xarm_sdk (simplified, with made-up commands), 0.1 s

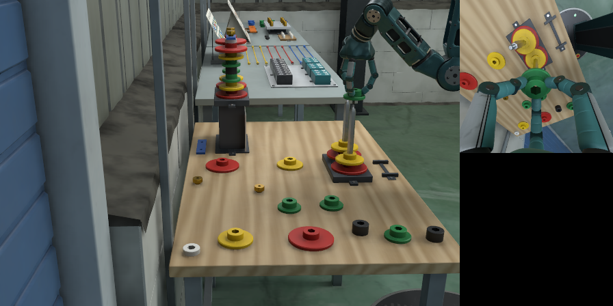R 347 -39 274, -1 1 -100, -69 73 1, 35, tips 0 -27 152, 21 12 152, -22 13 152. Base. Camera 313 1556 650, 24 -91 -35, -97 -25 -1
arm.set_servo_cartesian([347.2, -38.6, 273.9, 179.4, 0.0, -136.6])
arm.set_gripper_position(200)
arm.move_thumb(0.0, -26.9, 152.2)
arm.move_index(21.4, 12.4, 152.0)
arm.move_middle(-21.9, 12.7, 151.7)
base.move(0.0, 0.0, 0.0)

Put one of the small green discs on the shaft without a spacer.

arm.set_servo_cartesian([347.5, -37.6, 255.8, 179.4, 0.0, -136.9])
arm.set_gripper_position(111)
arm.move_thumb(0.0, -17.6, 149.0)
arm.move_index(8.4, 8.4, 147.0)
arm.move_middle(-12.6, 6.5, 147.6)
base.move(0.1, 0.0, 0.0)
